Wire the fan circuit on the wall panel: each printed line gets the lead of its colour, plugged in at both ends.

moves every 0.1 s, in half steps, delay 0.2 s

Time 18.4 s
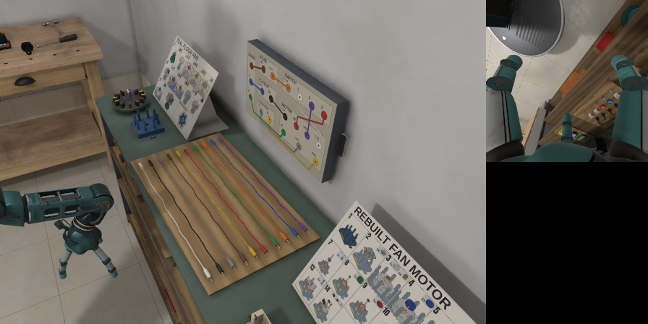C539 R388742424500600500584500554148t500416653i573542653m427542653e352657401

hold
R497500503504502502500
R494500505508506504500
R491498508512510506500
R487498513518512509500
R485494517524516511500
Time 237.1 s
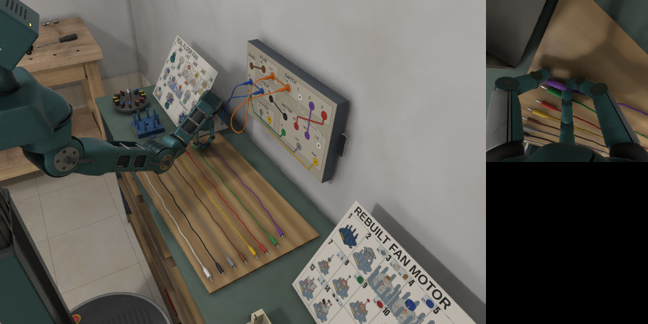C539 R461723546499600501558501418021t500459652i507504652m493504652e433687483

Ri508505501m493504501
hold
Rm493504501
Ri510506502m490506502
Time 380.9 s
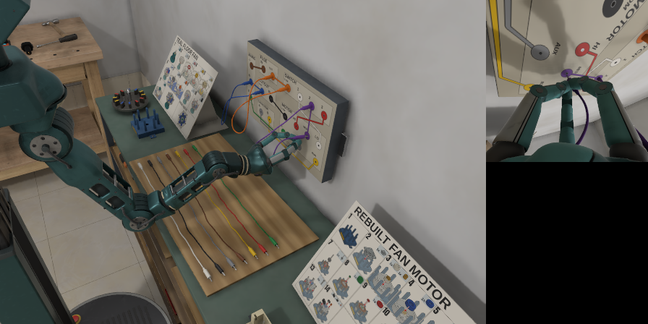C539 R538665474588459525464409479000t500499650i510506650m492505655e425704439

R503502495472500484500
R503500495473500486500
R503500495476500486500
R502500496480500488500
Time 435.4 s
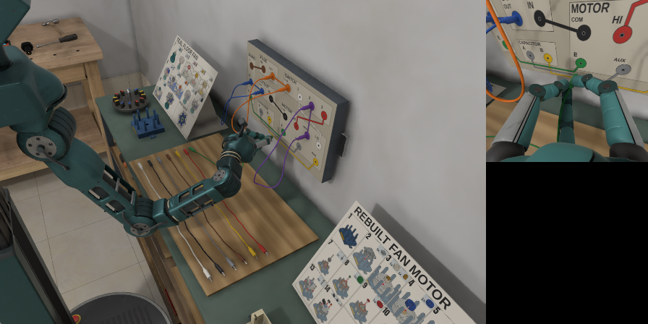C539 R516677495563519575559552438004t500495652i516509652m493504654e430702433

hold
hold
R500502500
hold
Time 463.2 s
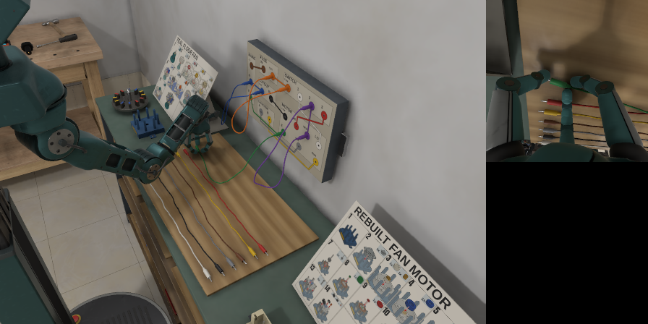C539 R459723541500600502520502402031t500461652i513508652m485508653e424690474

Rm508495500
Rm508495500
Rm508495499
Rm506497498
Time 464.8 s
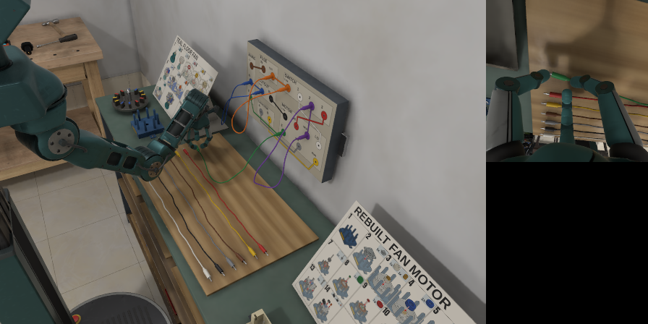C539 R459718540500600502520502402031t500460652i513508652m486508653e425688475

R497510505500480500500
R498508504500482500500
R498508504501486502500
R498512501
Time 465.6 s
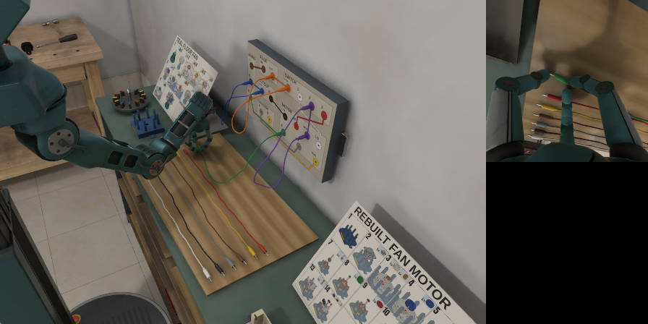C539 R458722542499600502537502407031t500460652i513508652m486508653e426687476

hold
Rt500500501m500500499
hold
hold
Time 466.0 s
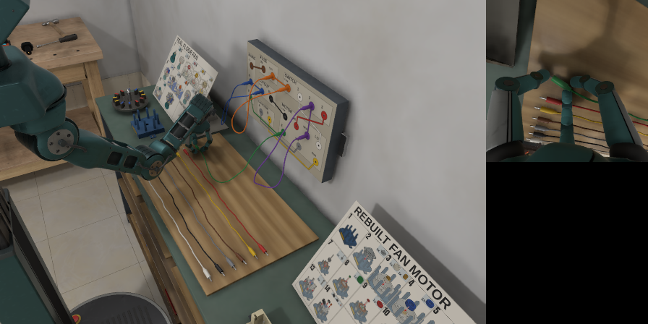C539 R458723542499600502537502407031t500460652i513508652m486508653e426688475

Rt500501500
Ri494496500m506496500
Rt500500499m506496501
Ri495497500
Rt500500498i495497500m504498500
Rt500500499i494496499m506497499
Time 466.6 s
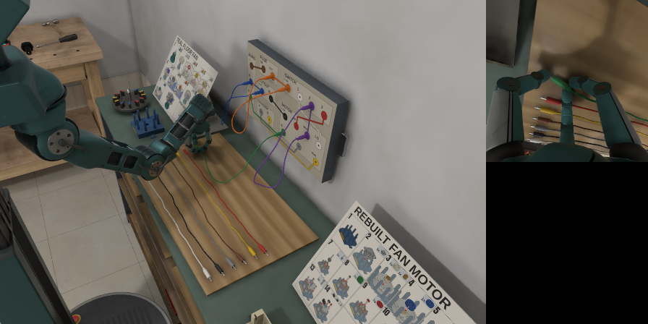C539 R458723542499600502537502407026t500460653i510506652m490506652e426688475

Ri492495498m507496498
Rt500499501m507496497
Rt500500502i497498498
Rt500501502i500500499m502499498
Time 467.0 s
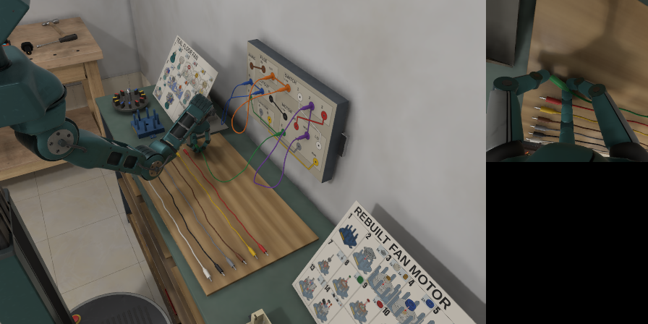C539 R458723541499600502537502407020t500460651i506503653m493504653e426688475

Rt500502502i501501499m500500499
R500504500t500503501m500500499
hold
Rt500501499
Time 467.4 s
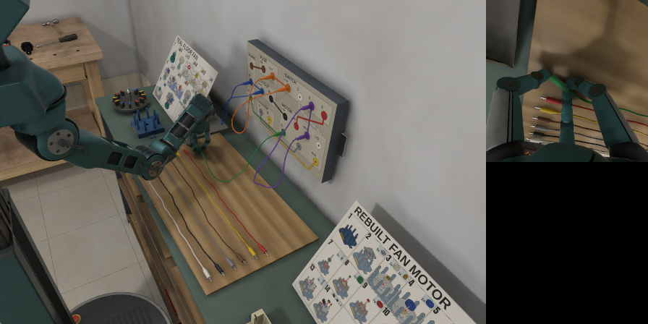C539 R458723542499600502537502407021t500460653i507504653m493504653e426688475

Rt500500498
R502504499505500503500t500499497m501500500
R502500496520500509500t500498497
R502498496523500510500m501499500
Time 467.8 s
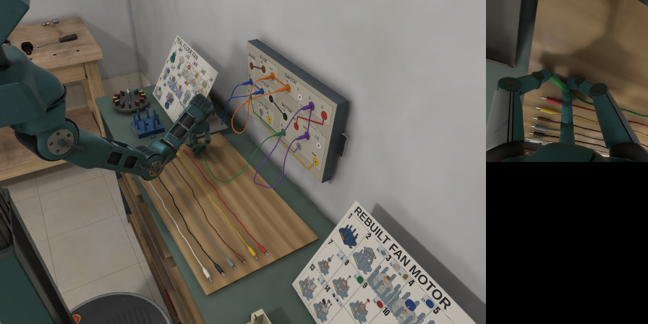C539 R458723542499600502537502407021t500461653i507504653m492505653e426688475

R502498499513500507500t500499501m501499499
R501498502504500502500t500500502
Rm500500499
hold
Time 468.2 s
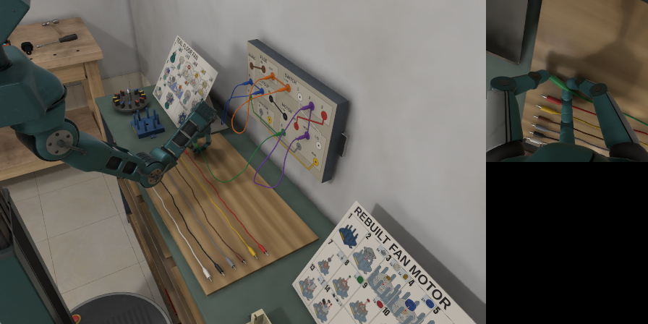C539 R458723541494599514537515408022t500459650i507504652m493504653e426691471

Rt500500501
hold
R500498500511500504500t500504500i496498500m504498500
R502498499524500511500t500505500
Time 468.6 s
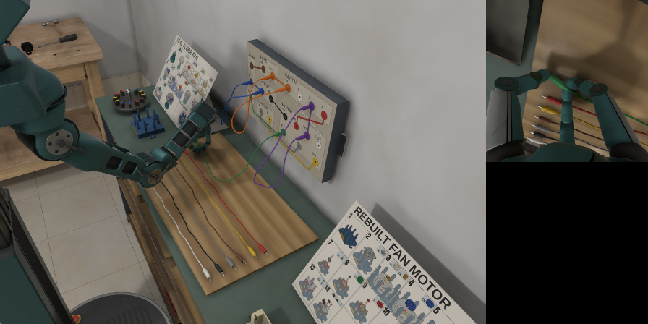C539 R458723542494599514537516408022t500459652i507504652m492504652e426691471

R502498496533500515500t500505500
R502496496535500515500t500502500i496498498m503498498
R502496496535500515500t500506498i491495494m508495494
R500498497535500515500t500511496i487492490m512493491
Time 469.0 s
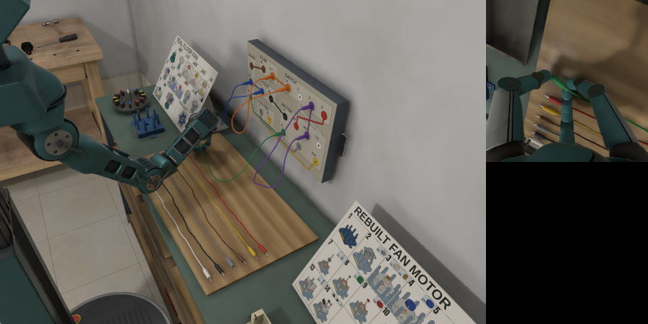C539 R458722542489595528535531412018t500461653i506503653m494503653e426694465

R500498497535500515500i486492490m513493491
R500498497534500516500t500509498i486492491m514492492
R502500499534500516500i485491491
R502500499535500515500m515491491
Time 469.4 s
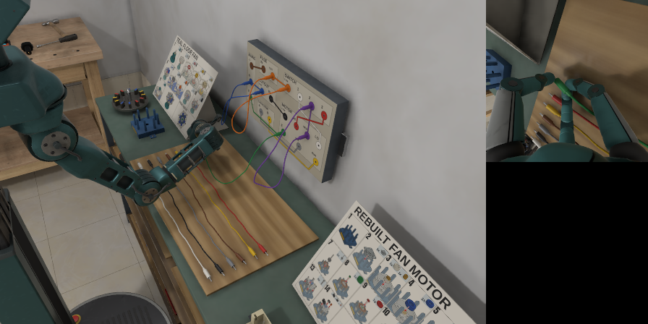C539 R458721542479583552531556423011t500470650i505503652m495503652e425699458

R502500499535500515500t500503500i483490490m516490491
R502500499535500515500i482490489m517490490
R499502498524500511500
R500500500511500504500t500503499i481489488m518489489
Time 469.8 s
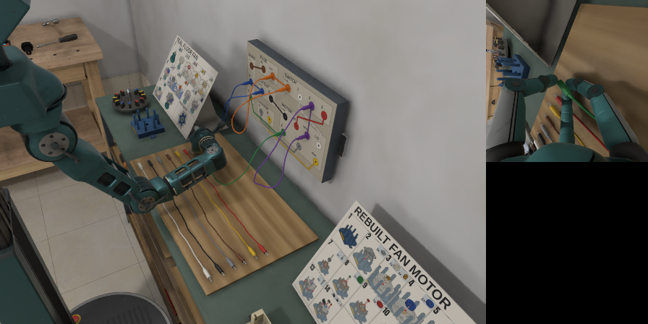C539 R458720542472564571524576440009t500474650i505503653m494503653e424701453

Rt500503499
hold
Rm519489488
Rt500502500
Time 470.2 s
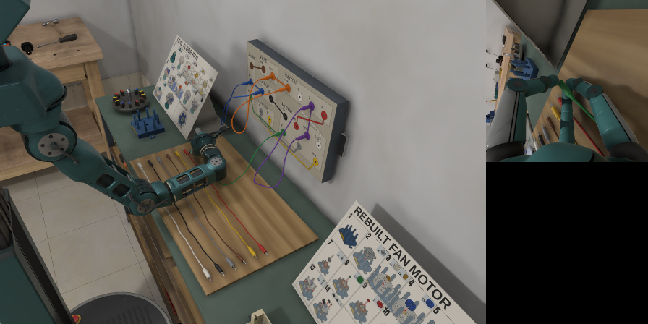C539 R458720542469554578520584450008t500476649i505503654m495503654e424701452

hold
Rt500503500
R499494498t500503499
R495486497
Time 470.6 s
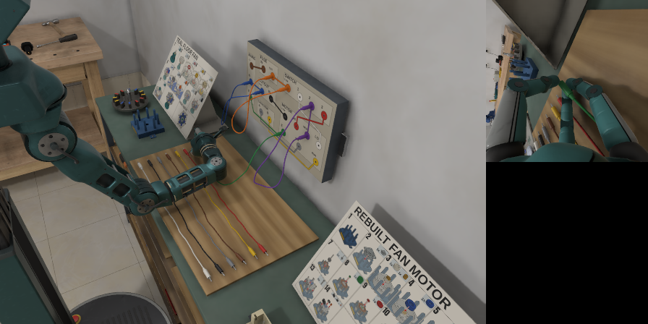C539 R458720542469555578521584449007t500477650i505503655m495503654e424701452

R492476496
R491468495
R492474496
hold
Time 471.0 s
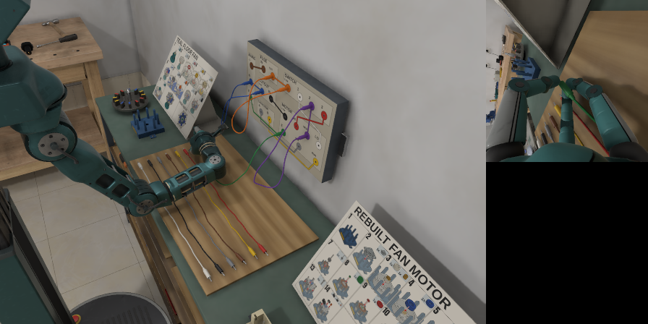C539 R457717542469555578521584449007t500478650i505503655m495503654e424702451

R499498498
hold
hold
R505502493493502498500
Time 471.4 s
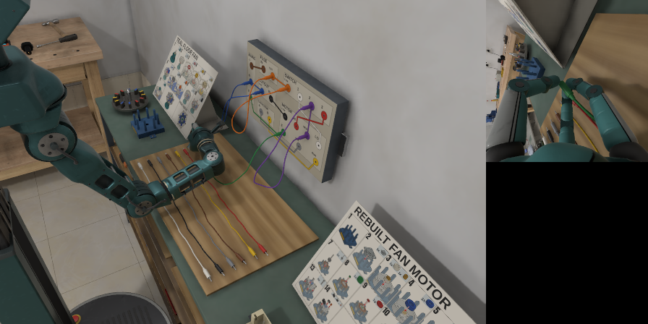C539 R456714541469555578521584449007t500478650i505503655m495503654e423702451

R510504487485504494500
R515506480478504492500
R518508478471504490500
R521508475470506488500
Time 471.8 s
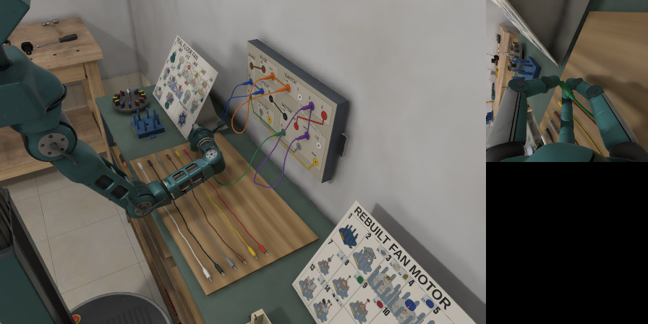C539 R457715539472561574522579443007t500478650i505503655m495503654e423702450

R521510475470508488500
R521512475470508488500
R518514478474506490500
R510520487482502494500
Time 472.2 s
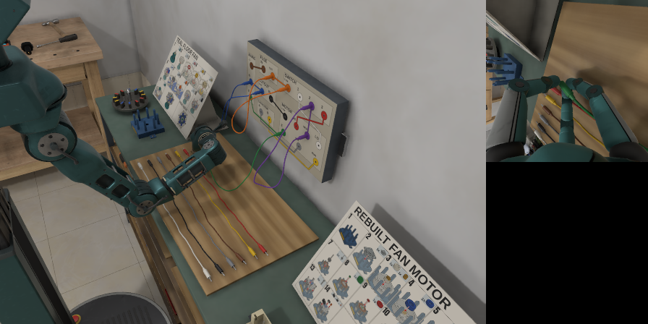C539 R462718533480577560524563426007t500478650i505503655m495503654e424702451

R503522495493500498500
R500514500
hold
hold
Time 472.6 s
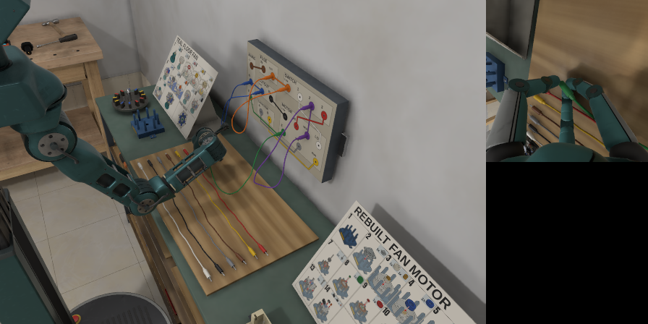C539 R464722531484584552524555420007t500478650i505503655m495503654e425701452

Ri485491491m515491491
Rt500501500i495497498m505497498
Rt500499500i501500500m499500500
Rt500498500
Rt500497500i501501499m499501499
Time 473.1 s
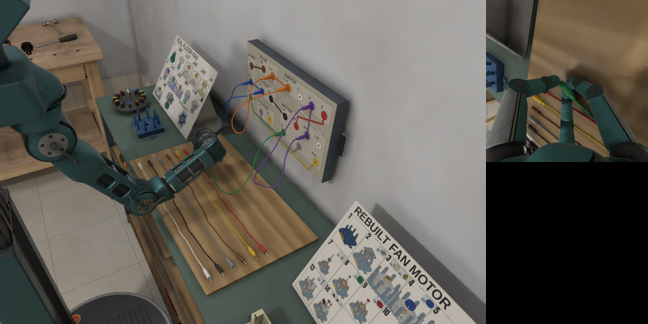C539 R464722531484584552524555420007t500478650i506503655m494503655e424701451

Rt500497500i502501499m499501499
Rt500495501i504502499m496502499
Rt500493502i507504499m493504499
Rt500493502i510506499m489506499
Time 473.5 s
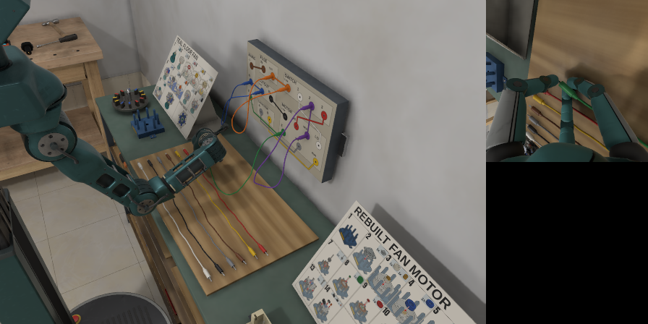C539 R463722531484584552525555420012t500475650i508505655m492504654e424701451

Rt500497502i508505499
Rt500500501m495503499
Rt500502500
Rt500503500
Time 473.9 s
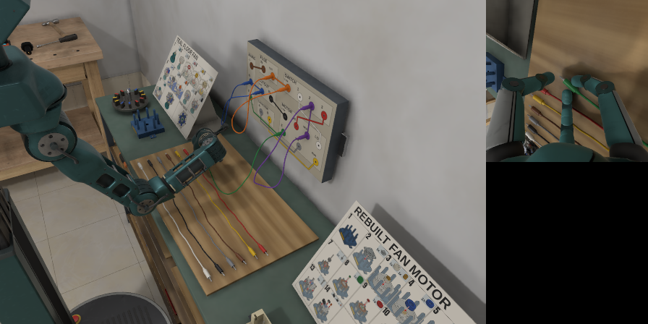C539 R464722531484584552525555420030t500468652i516509653m483510653e424701451

Rt500504500
Rt500504500
Rt500505500
R500498500t500505500
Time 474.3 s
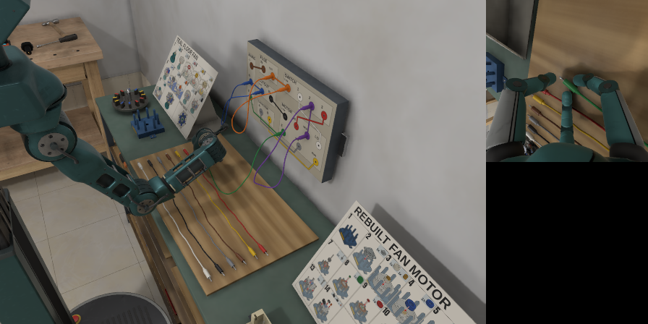C539 R463722531484584552525555420030t500472652i518510653m482511652e424701451

R500486500497500500500t500505500
R500474500494500499500
R502474499486500496500
R500484497477500490500
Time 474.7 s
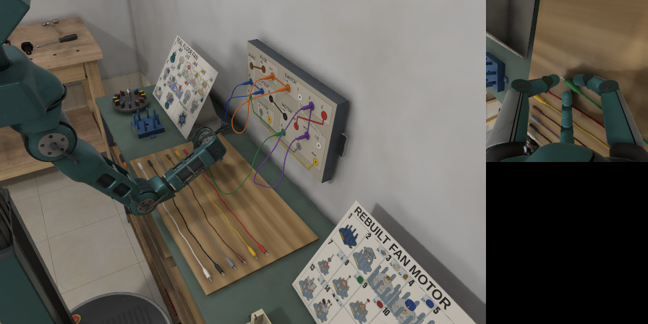C539 R464720531484584551525554419027t500478652i518511653m482511652e425701452

R500490497470500488500
R500492497466500489500
R500490497463500489500
R500492497464500488500
